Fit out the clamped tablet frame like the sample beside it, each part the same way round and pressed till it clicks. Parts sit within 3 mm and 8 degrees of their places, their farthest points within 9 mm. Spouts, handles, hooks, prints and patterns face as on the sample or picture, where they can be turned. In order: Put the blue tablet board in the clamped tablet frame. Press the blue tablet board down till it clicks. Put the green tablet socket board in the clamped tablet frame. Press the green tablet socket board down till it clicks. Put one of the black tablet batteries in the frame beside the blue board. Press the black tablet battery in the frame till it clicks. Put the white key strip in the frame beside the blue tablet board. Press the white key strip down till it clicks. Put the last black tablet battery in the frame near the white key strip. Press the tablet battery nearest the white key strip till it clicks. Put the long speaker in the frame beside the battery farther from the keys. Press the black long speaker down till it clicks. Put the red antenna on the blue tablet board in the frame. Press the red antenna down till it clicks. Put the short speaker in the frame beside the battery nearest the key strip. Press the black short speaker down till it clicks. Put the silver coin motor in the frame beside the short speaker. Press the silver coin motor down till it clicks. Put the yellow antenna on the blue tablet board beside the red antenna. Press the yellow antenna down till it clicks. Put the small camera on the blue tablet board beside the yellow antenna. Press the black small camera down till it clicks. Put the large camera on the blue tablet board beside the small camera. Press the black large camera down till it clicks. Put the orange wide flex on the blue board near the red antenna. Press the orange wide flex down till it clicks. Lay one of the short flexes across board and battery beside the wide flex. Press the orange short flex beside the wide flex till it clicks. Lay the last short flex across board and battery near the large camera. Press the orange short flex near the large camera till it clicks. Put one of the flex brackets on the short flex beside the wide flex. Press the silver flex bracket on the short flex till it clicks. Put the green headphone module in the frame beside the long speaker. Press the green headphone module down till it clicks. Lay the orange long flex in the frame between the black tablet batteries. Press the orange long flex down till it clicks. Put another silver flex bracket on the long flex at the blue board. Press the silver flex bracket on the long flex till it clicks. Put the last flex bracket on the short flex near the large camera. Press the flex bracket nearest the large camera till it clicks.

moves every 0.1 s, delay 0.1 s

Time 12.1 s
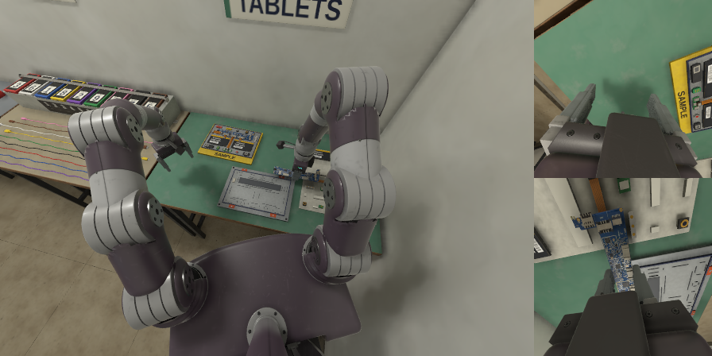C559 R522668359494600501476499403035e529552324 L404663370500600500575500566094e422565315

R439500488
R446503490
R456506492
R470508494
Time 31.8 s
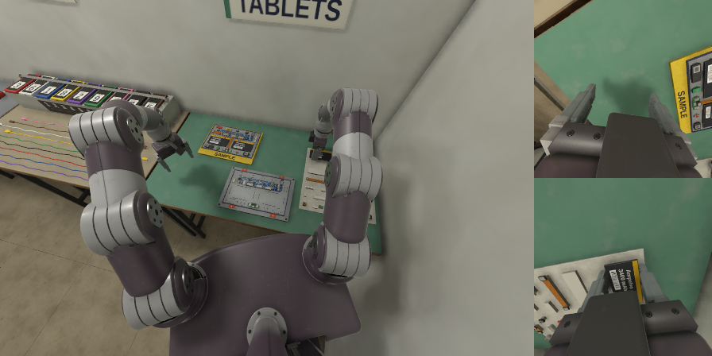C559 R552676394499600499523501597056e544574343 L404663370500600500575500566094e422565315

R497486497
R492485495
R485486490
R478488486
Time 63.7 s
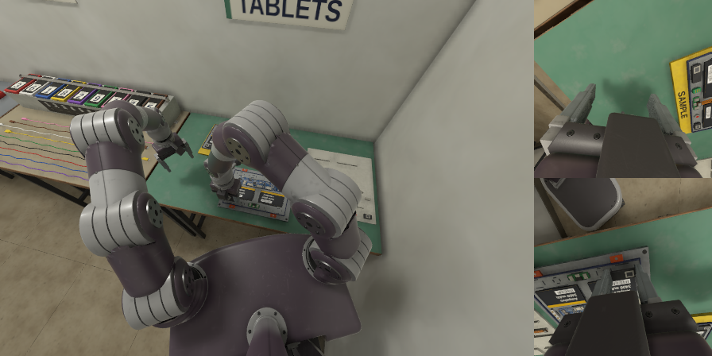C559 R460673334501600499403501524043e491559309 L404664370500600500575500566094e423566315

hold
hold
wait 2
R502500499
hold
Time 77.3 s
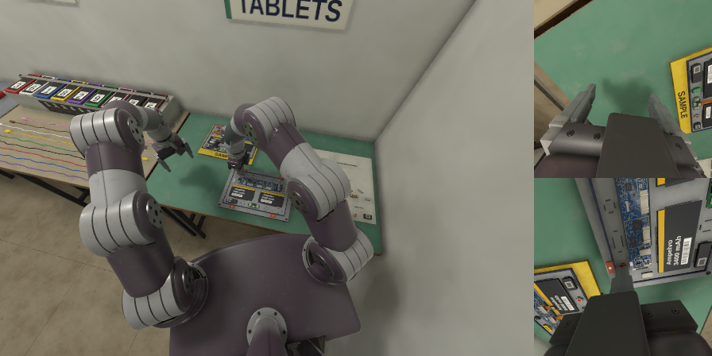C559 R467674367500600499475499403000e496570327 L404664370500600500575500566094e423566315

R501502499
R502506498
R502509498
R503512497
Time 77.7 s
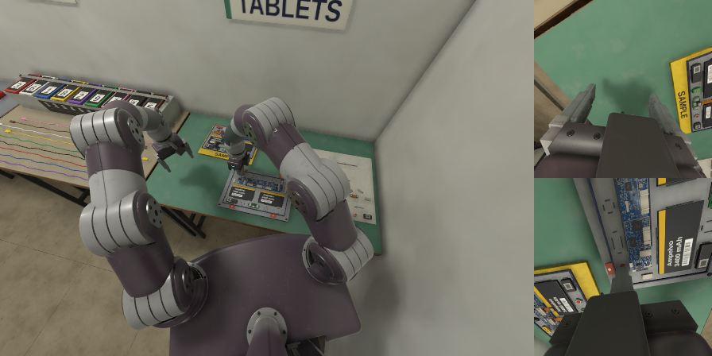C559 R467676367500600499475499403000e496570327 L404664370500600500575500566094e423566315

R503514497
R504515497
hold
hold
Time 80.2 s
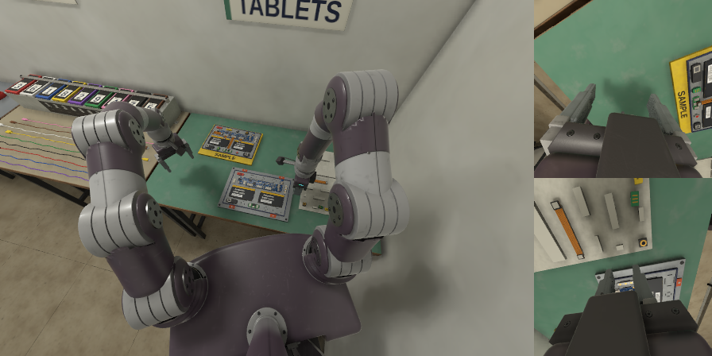C559 R529670342498600500475499403034e530549316 L404664370500600500575500566094e422567315

R562500476
R563499477500499498500
R562499476
R561500473
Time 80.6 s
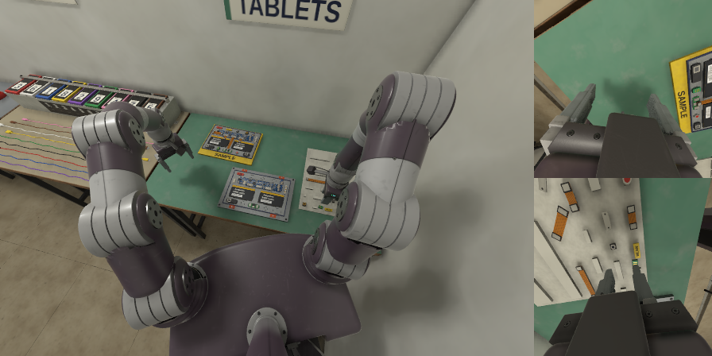C559 R555670332498600500476500403034e546547311 L404664370500600500575500566094e422567315

R558500474
R553500477
R546500480
R540500483
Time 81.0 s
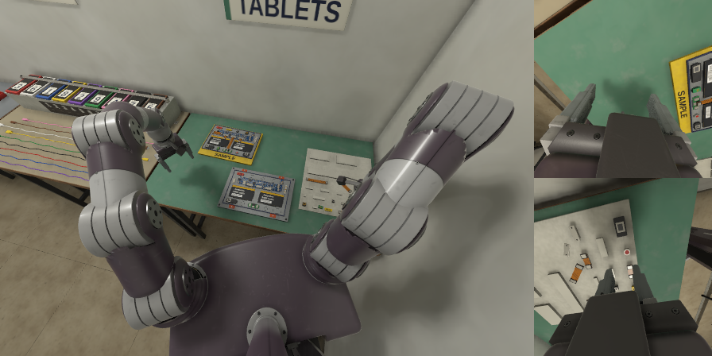C559 R577670322498600501476500403034e560548304 L404664370500600500575500566094e422567315

R532501487
R525502490499500499500
R517503493
R510504495
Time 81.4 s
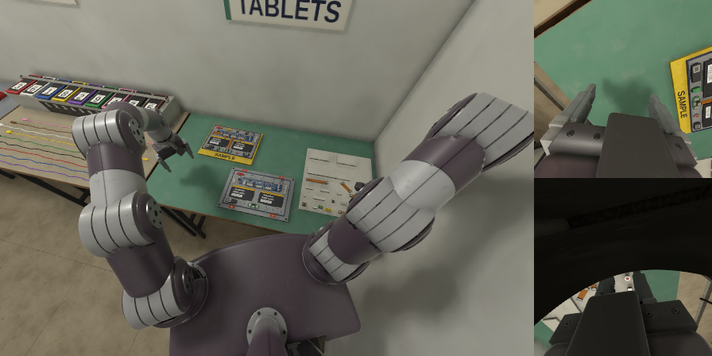C559 R589671317498600500476500403034e568550301 L404664370500600500575500566094e422567315

R505505497
R501505499
hold
R500500499
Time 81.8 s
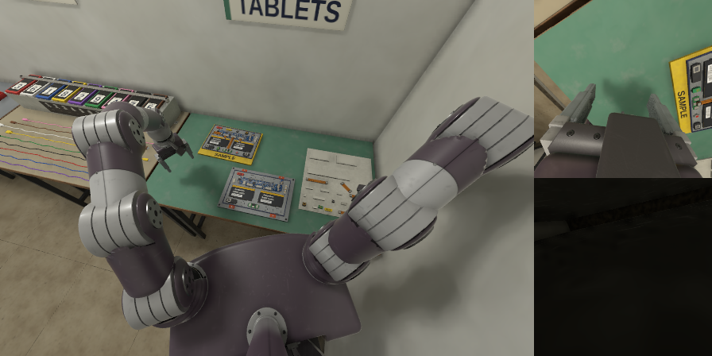C559 R591673317499600500476499403034e571551301 L404664370500600500575500566094e422567315

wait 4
R499499499
hold
hold
R499499500
hold
hold
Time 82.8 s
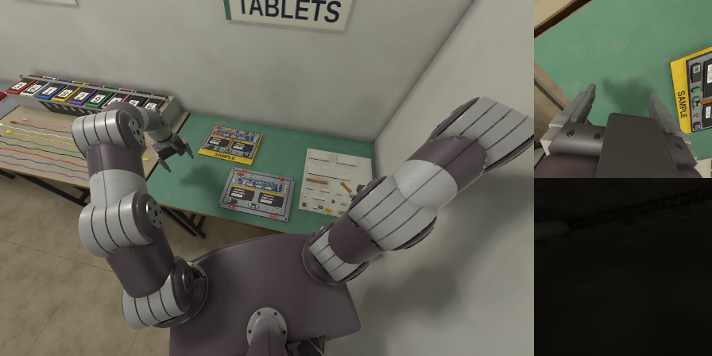C559 R591673317499600500476499403034e571552301 L404664370500600500575500566094e422567315

R499506499
R499513500
R500512500
R500507500500500500478
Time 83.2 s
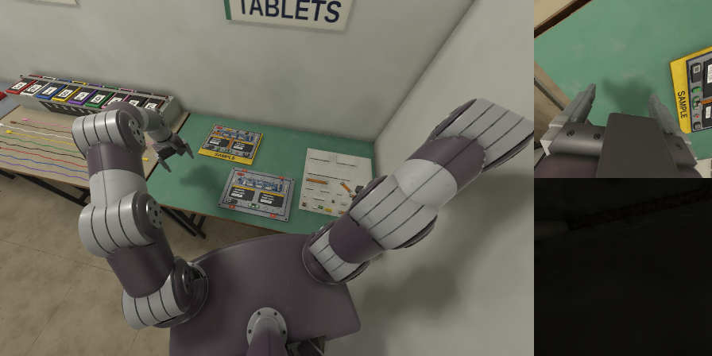C559 R591676317499600500476499403034e573554303 L404664370500600500575500566094e422567315

hold
hold
hold
hold
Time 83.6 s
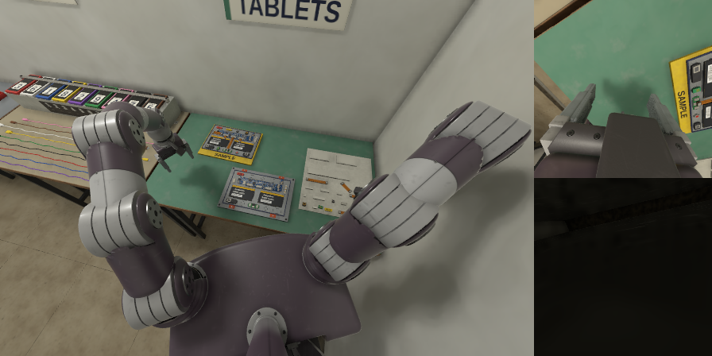C559 R591678317499600499476499403017e574555304 L404664370500600500575500566094e422567315

R500495499500500500493
R499490499
R495487499
R489486500
R478486501
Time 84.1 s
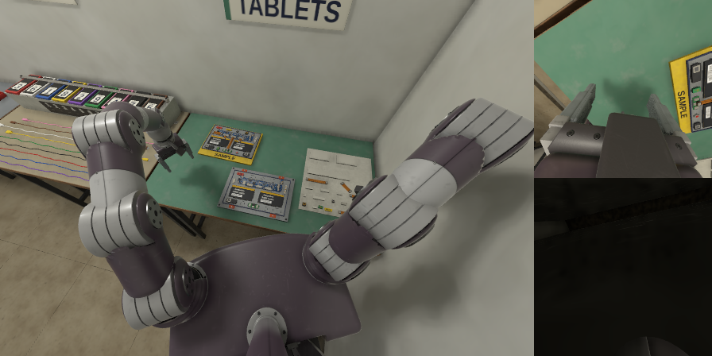C559 R590674317499600499476499403017e571553303 L404664370500600500575500566094e422567315

R467488502
R456492505
R449496509
R445498518
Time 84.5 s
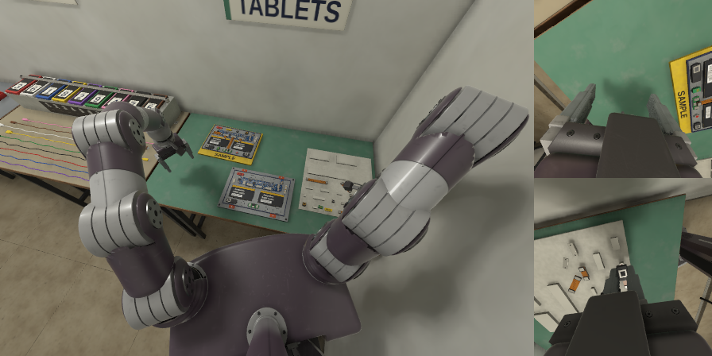C559 R578670319500600499476499403017e562548302 L404664370500600500575500566094e422567315

R443499526501500501500
R436500527
R428500521
R423499511
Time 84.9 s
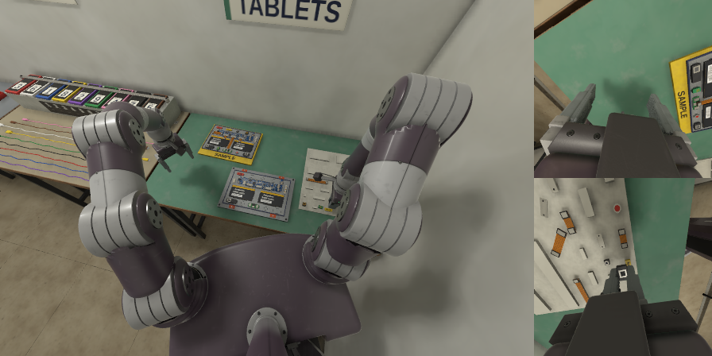C559 R554670328501600499476499403017e546546309 L404664370500600500575500566094e422567315

R421499501
R426500491
R434501485
R450502483
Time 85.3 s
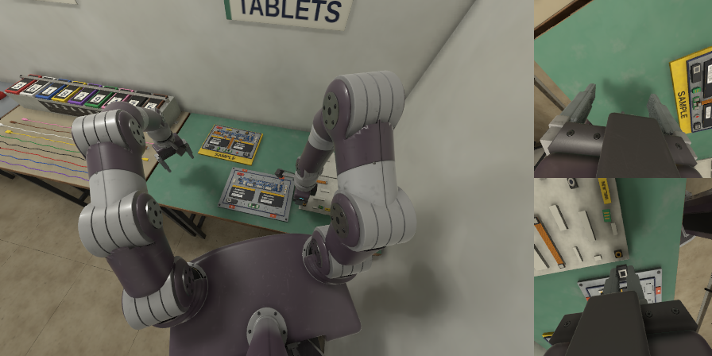C559 R523670330502600500476500403017e526546310 L404664370500600500575500566094e422567315

R463504484
R477506487
R487508492
R494507496
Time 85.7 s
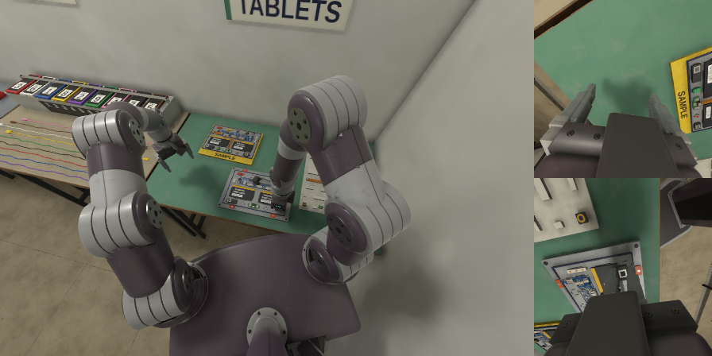C559 R507671324501600500476500403017e515548308 L404664370500600500575500566094e423567315

R498506498
hold
hold
hold
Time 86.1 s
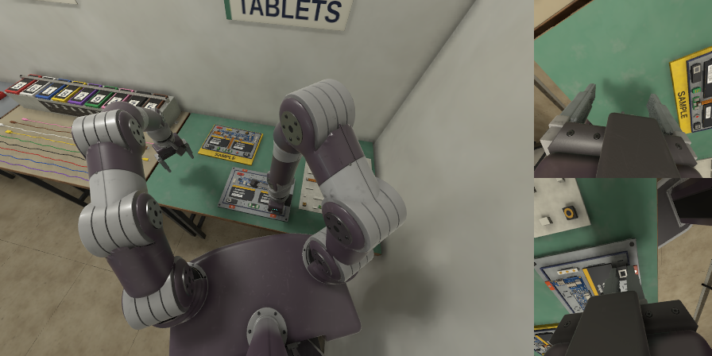C559 R505674323500600499476499403017e513550309 L404664370500600500575500566094e422567315

hold
hold
R501500500
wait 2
R501499499
hold
Re503502495
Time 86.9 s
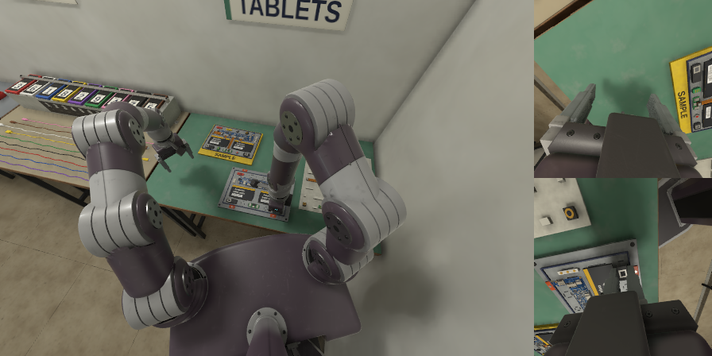C559 R505674323500600499476499403017e513550309 L404664370500600500575500566094e422567315

R500503500500501499500
R500505500
R500505500
R501504499500500500510
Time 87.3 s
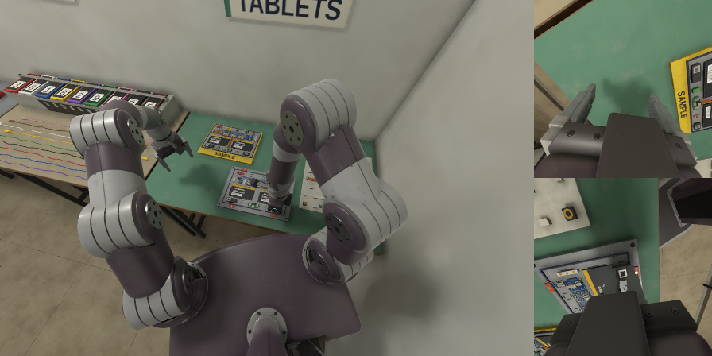C559 R505674323501600499475499403017e513550309 L404662370500600500575500566094e423566315

R501502499500500500505
R501500499
hold
hold
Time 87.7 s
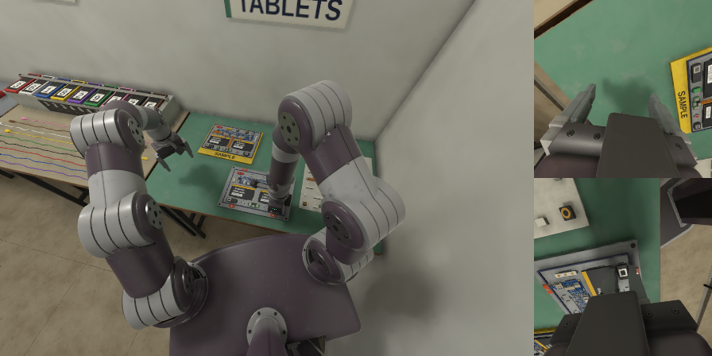C559 R505675323501600499475500403022e513551310 L404663370500600500575500566094e423566315

R501497499
R501495499
R502495499
R502497499
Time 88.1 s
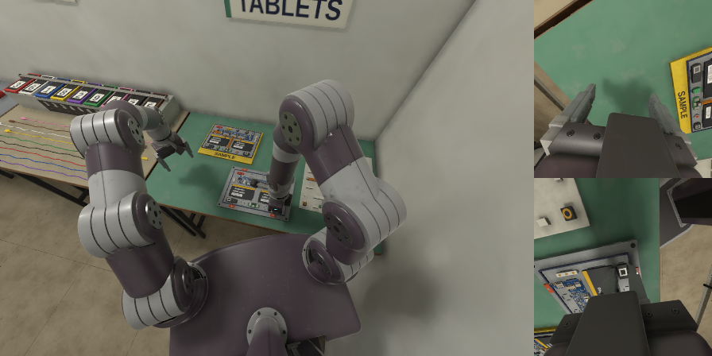C559 R505674323501600499475499403022e513550309 L404663370500600500575500566094e423566315

hold
R501499500
R501499500500500500478
hold
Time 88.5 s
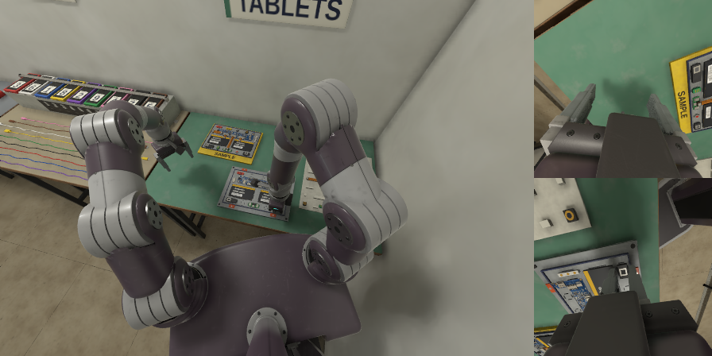C559 R506673323501600499475499403022e514549309 L404663370500600500575500566094e423566315

hold
hold
R500500499
R501503499
R501506498
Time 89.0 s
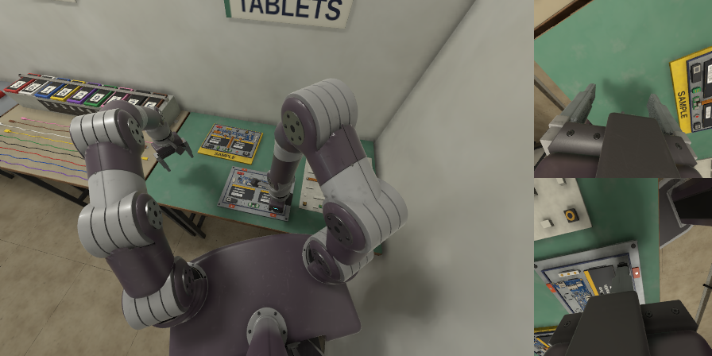C559 R506673323501600499475499403000e514549309 L404663370500600500575500566094e423566315

R501508498
R501509498
hold
hold
